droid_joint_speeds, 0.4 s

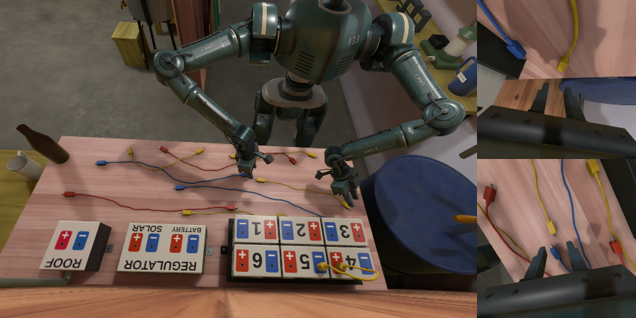R joints 86 61 -113 118 79 -54 -16, 386 -209 81, 7 24 -97, 96 -27 1, 39. L joints 88 15 -129 99 48 -90 -30, 487 179 69, 51 55 -66, -76 65 -4, 30. Torso joints 484. Base. Camera 764 -301 836, -49 4 -87, -2 100 6

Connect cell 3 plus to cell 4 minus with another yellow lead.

[-0.02, 0.02, -0.01, 0.00, 0.01, 0.02, -0.04, 0.64, -0.14, -0.01, 0.02, -0.07, -0.15, -0.05, -0.13, 0.73, 0.001, 0.000, 0.000, 0.000]
